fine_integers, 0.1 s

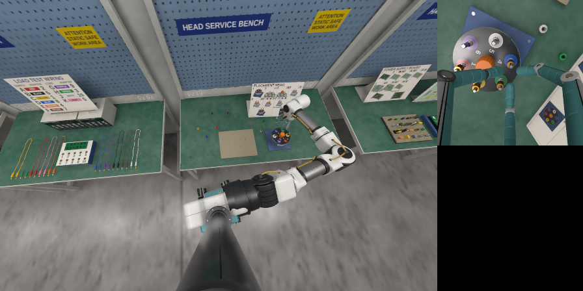R 430 -630 179, 1 0 -100, 97 -26 1, 22, tips 0 -18 199, 15 9 199, -15 9 199. Base. Camera 29 -28 1179, 35 -9 -93, -26 -96 -1
43031,-63034,17924,24868,19053,173,2242,0,-1755,19896,1541,883,19925,-1523,868,19932,0,0,0

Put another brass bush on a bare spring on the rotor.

42914,-63089,17940,24876,19058,172,2222,0,-1684,19894,1577,891,19922,-1537,864,19927,340,177,101
